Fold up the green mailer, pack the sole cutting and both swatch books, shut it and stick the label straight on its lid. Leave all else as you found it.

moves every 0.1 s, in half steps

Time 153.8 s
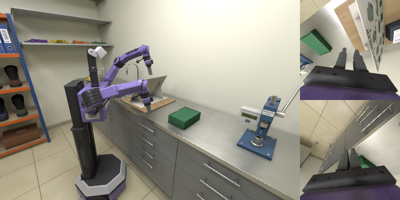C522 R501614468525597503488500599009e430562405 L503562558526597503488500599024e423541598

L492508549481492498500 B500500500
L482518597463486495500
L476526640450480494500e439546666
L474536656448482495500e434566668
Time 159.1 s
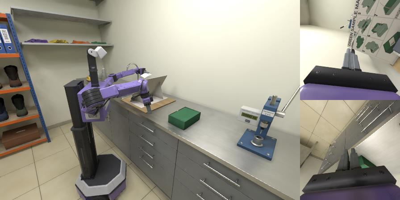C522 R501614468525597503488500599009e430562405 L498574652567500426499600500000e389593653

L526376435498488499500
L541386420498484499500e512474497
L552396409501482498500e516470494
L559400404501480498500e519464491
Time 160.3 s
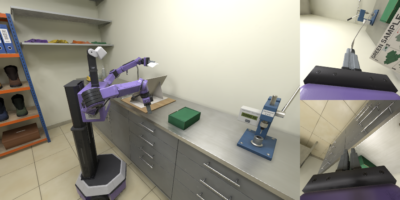C522 R501614468525597503488500599009e430562405 L514542626580500440500600499000e395579650

hold
hold
L515486450500502485500
L530472400497504471500
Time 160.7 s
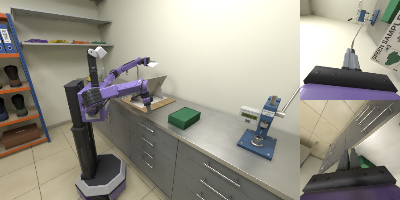C522 R501614468525597503488500599009e430562405 L515541623580497440503600499000e395579650

L542462357497504462500
L544460347493498462500
L541460354491490466500
L538460366486484472500
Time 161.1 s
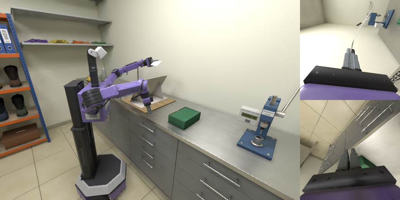C522 R502615467525597503488500599009e430562405 L522535599578479441523597496000e402578648

L537456383481476479500
L537454394476468485500
L536454407472460490500
L533454414469456495500
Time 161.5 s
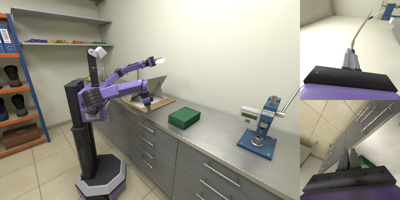C522 R502614468525597503488500599009e430562405 L529528583585466459532594489000e411575644

L527458422469452502500
L520466428469448506500
L511480429473444512500
L504496425478444516500
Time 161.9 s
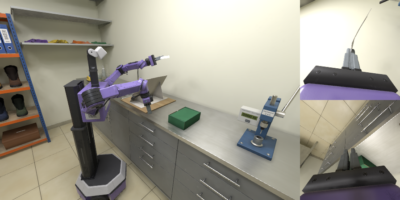C522 R501614468525597503488500599009e430562405 L532523571593465489533593484000e420564634

L491518420486444522500
L478536414493446527500
L462560407501448533500
L446580403509450539500
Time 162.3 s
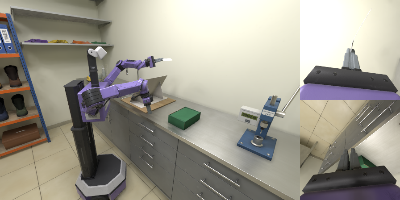C522 R502615468525597503488500599009e430562405 L529529558596479517523597488000e424550616

L430600400516454544500
L420608402520458545500
L436584431515470535500
L460552461
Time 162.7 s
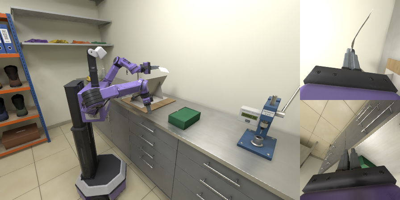C522 R501615467525597503488500599009e430562405 L519544543593497535503600500000e423540596

hold
L496508500500498504500
hold
L500498500
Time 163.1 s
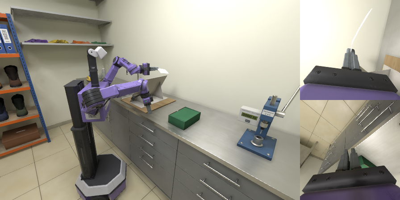C522 R502614468525597503488500599009e430562405 L518546543593500537500600500000e422539593

hold
hold
B500500495
B499500486
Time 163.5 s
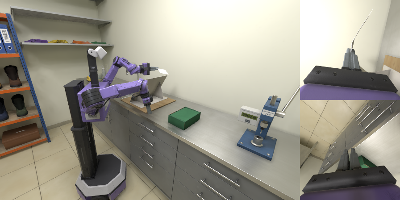C522 R501614467525597503489500599009e430562405 L518545542593500536500600500000e423539593

B498500475
R497500497 L498500495 B497500464
B496500455
R497500497 B495500446
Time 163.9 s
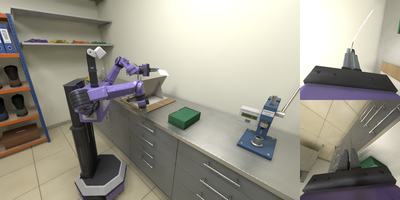C522 R493615453525597500500500600009e417562400 L518545525597500526500600500000e428539588

B495500439
L498498499 B494500432
L499498497 B494500427
B493500422
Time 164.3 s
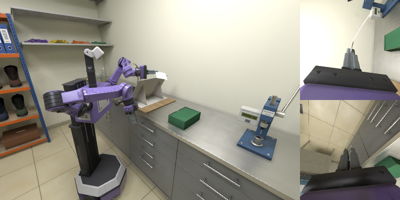C522 R475615430525597495520500598009e391562394 L514545496600500506500600500000e438539576

R498498499 B493500419
B493501417
R498498499 B493501416
B493501417
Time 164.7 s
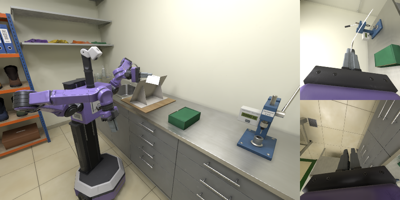C522 R448614409523597489543500590009e358562394 L502545463598500482500600500000e447539559

B493501420
B493500423
B494500428
R501500503 B494500434
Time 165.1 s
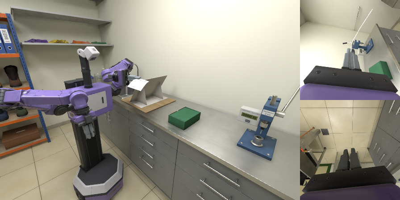C522 R419614395520597484562500579009e328562401 L484545437592500461500600500000e452539542

B495500441
B496500449
B497500457
R504500502 L504502502 B497500467
